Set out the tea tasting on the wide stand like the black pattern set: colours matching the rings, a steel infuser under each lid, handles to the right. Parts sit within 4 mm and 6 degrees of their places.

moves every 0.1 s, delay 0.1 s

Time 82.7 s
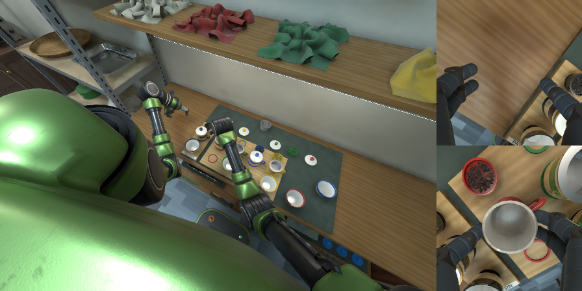C559 R505674363515598509550500413059t500462645i512538647m488537647e536640265 L442661400500595530600499501080t500549646i512452647m488452647e447647309

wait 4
R501498498 L501499498
R502498498 L502499497
hold
hold
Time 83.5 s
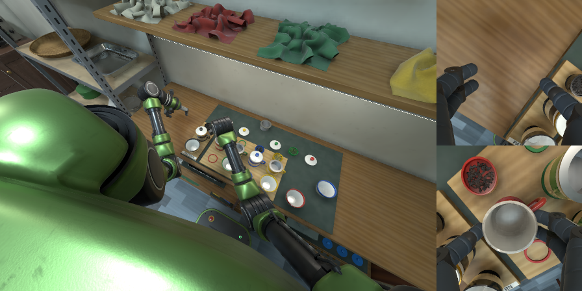C559 R505674363515598509550500413059t500462645i512538647m488537647e536641265 L442661400500595531600500501080t500549646i512452647m488452647e447647308

hold
hold
R500500499501501498500
R499500499501502496500
R499501499501502495500
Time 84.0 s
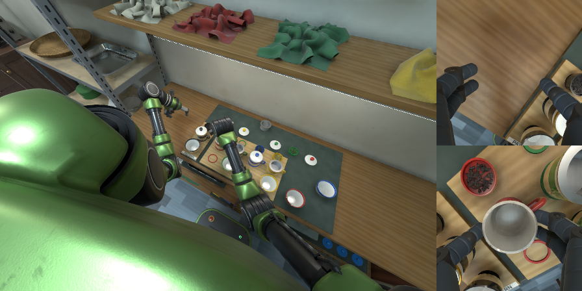C559 R505674363515598509550500413059t500462645i512538647m488537647e536641264 L443661399500595531600500501080t500549646i512452647m488452647e447648308

R499502499
R500504498500501497500
R500505498
R500505498
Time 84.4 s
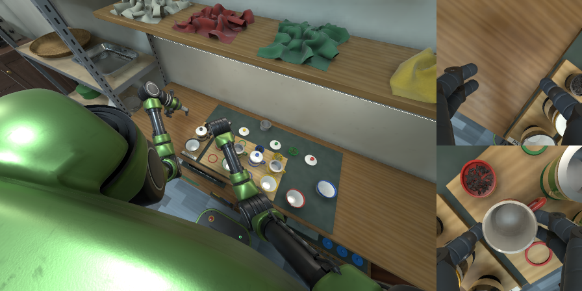C559 R505675363520598509548498412059t500462645i512538647m488537647e535640265 L443661399500595531600500501080t500549646i512452647m488452647e447648308

R500505499
R500504499
hold
hold
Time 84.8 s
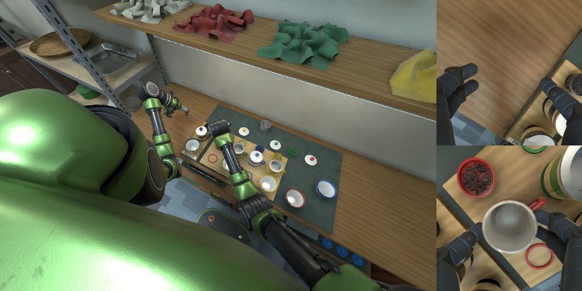C559 R505677363521597509548498412059t500462645i512538647m488538647e534640264 L443661399500595531600500501080t500549646i512452647m488452647e447648308

hold
Rt500506499i500495499m500494499 L507495499
Rt500501500i500500501m500500501 L515492499
Rt500499500i500501500m500502500 L530490499499499500500
Rt500497500i500503500m500503500 L543491499498498500500
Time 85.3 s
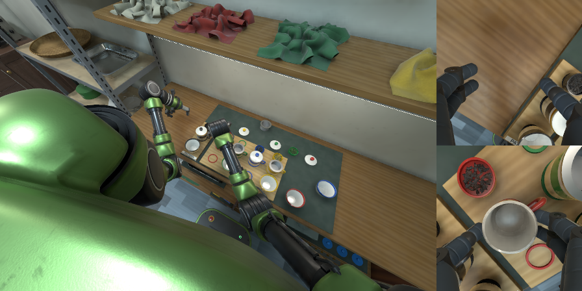C559 R505677363521597509548498412061t500461645i512539647m488539647e534640265 L445660399500595531600500501080t500549646i512452647m488452647e448648309

R501500498t500496500i500504500m500504500 L558493499497497500500
R501498498t500493500i500507500m500506500 L568494499496496500500
R501490498i500505499 L574495500496495500500
R501481499 L576496499496495500500
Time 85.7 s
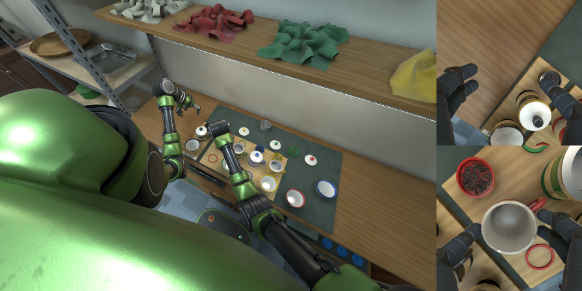C559 R505677363521597509548498412072t500455645i512544647m488544647e534640264 L462658399499596527600500505080t500549646i512452647m488452647e453648309

R506474498 L577497500495495499500
R515472497 L577498499495495499500
R535475495500501501500 L577499499495495499500
R554480494 L578499499495495499500
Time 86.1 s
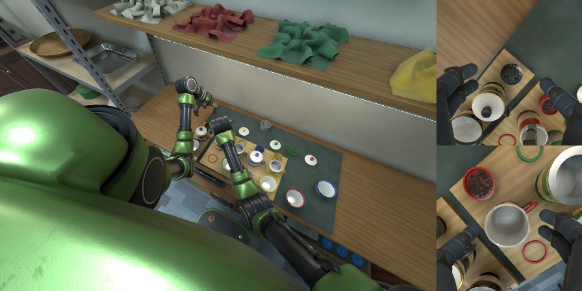C559 R507670363521597509548498412076t500453645i512546646m488545647e535640265 L486658400497598521599500510080t500549646i512452647m488452647e462647311

R571486492 L578499499495494499500
R580490491500502501500 L578499499494494499500
R585494490 L577499499494494498500
R587496490500502501500 L577499499494494498500
